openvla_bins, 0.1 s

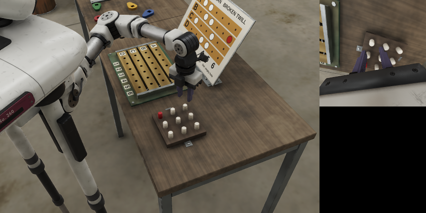R 94 -40 1101, 5 70 71, 77 43 -47, 33. Base. Camera 1722, -5 -70 -71

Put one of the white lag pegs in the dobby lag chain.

129 133 135 128 128 128 76 128 128 128
